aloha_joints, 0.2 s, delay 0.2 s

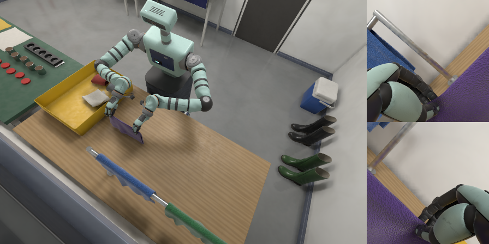R joints 76 36 -53 104 52 -109 107, 619 -51 941, 37 -1 -93, 93 -5 37, 1, tips 14 35 103, 18 48 105, 4 48 104. L joints 82 60 -66 110 53 -80 100, 629 144 941, 37 -3 -93, -93 5 -37, 1, tips 13 -36 102, 17 -50 104, 4 -50 104. Torso joints 176. Base. Camera 954 526 1832, -50 -17 -85, -47 88 10
[1.437, 1.048, -1.158, 1.926, 0.921, -1.393, 1.748, 0.02, 0.013, -0.036, 0.102, 0.017, -0.050, 0.104, 0.004, -0.050, 0.104, 1.331, 0.624, -0.927, 1.817, 0.906, -1.898, 1.876, 0.01, 0.014, 0.035, 0.103, 0.018, 0.048, 0.105, 0.004, 0.048, 0.104, 0.176, 0.000, 0.000, 0.000]

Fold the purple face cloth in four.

[1.349, 1.065, -1.191, 2.044, 0.744, -1.436, 1.886, 0.00, 0.014, -0.044, 0.098, 0.017, -0.041, 0.101, 0.004, -0.047, 0.103, 1.255, 0.629, -0.990, 1.922, 0.787, -1.936, 1.975, 0.00, 0.015, 0.046, 0.098, 0.017, 0.038, 0.101, 0.004, 0.045, 0.103, 0.177, 0.000, 0.000, 0.000]
